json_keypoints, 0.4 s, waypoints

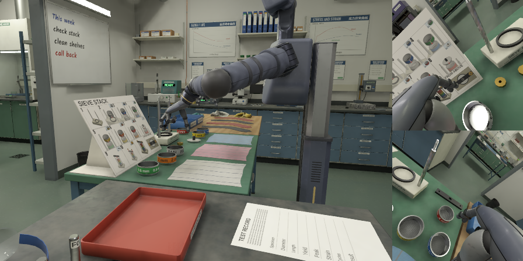R 468 -314 1016, 0 0 -100, 100 0 0, 96, tips 15 -11 123, 24 104 125, 6 104 125, -10 40 66, -21 39 59. L 507 176 942, -1 0 -100, -100 1 1, 96, tips 15 11 123, 24 -104 125, 6 -104 125, -10 -40 66, -22 -39 60. Base. Camera 117 1311 1150, 25 -95 -18, -97 -25 1
{"right": {"points": [468.0, -313.6, 1135.6, 409.6, -313.7, 1015.7, 525.6, -313.6, 1015.4], "thumb": [15.1, -10.8, 123.5], "index": [24.1, 103.9, 124.9], "middle": [5.9, 104.5, 125.5], "ring": [-10.1, 40.2, 66.0], "little": [-21.1, 39.0, 59.4]}, "left": {"points": [507.5, 175.6, 1062.0, 448.8, 176.4, 942.3, 564.8, 175.1, 941.7], "thumb": [15.1, 10.8, 123.2], "index": [23.8, -104.0, 124.9], "middle": [5.9, -104.0, 125.3], "ring": [-10.0, -40.2, 66.3], "little": [-21.5, -39.1, 60.0]}, "base": [0.0, 0.0, 0.000]}

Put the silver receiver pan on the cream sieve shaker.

{"right": {"points": [479.5, -336.5, 1104.9, 421.2, -336.0, 985.1, 537.2, -336.9, 984.7], "thumb": [15.2, -11.1, 123.0], "index": [24.2, 104.0, 124.9], "middle": [5.9, 104.3, 125.5], "ring": [-10.2, 40.2, 65.7], "little": [-20.9, 38.9, 59.6]}, "left": {"points": [507.7, 176.2, 1016.6, 449.4, 176.8, 896.7, 565.4, 175.7, 896.4], "thumb": [15.2, 10.2, 123.0], "index": [24.2, -104.3, 124.4], "ring": [-10.0, -40.2, 66.8], "little": [-21.2, -39.0, 60.4]}}
